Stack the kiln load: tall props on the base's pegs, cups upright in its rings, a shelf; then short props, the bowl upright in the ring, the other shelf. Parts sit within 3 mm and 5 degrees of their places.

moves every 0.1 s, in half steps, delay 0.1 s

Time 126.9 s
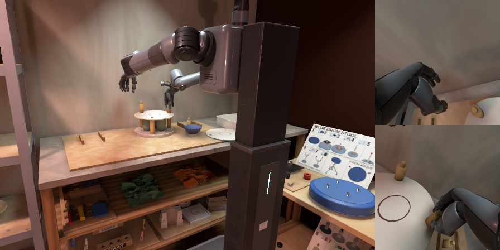C515 R469569623499600503464497593019t516528623i525563625m506565625r486558621e568503600 L407542622498600502578502437049t517486623i527420624m506421624r484420621e438505515

hold
R499500502
hold
hold
hold
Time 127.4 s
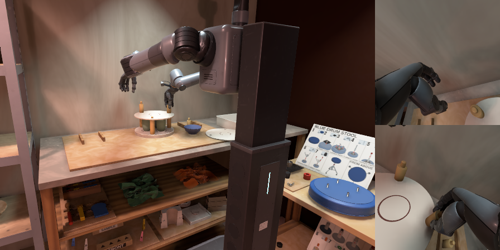C515 R469569623499600502464497593019t517528623i525563625m506565625r486558621e568503600 L407542622498600502578502437049t517486623i527420624m506421624r484420621e438505515

Rt502516496i499490497m500494498 L480500487
R500498500t501505499i500497499m500498499 L458500476
Rt500499500i500501500m500501500r500501500 L447500467
Rt500499500i500501500r500502500 L447500467498500499500
Rt500499500i500502500m500502500r500503500 L456500473
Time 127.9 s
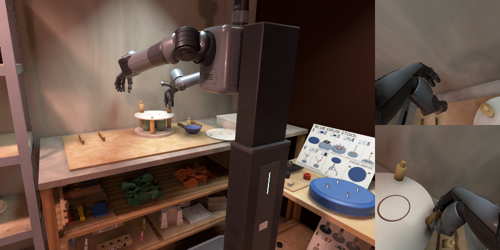C515 R469568623499600502464497593022t517526623i525564625m506566625r486558621e569503600 L398542616499600502578502437049t517486623i527420624m506421624r484420621e435505511

R502494501t500498500i500502500m500502500r500503500 L466500479
R505468503t500495500i501507500m500506500r499507500 L481498488
R515444507t500490500i501512500m500511500r499513500 L495498497
R539462520t500487500i501515500m500514500r498518500
R565498531498500499500m500510500r499515500e560488516
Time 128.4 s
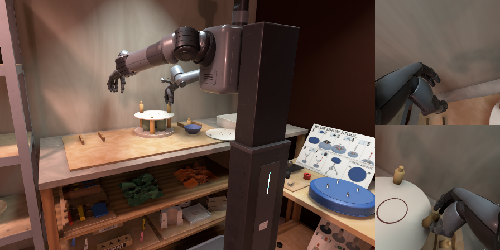C515 R471562624499600503464497593035t517521623i526572625m506573625r486567621e571500602 L391542613499600501578501437049t517486623i527420624m506421624r484420621e434505509

R577532539t500495500r499509500e565500512
R574552539498502499500i500501500e562512506
R571560537498502499500e558518501
R569558536498500499500e555516499 L498500499
R564556533498500499500e549512497
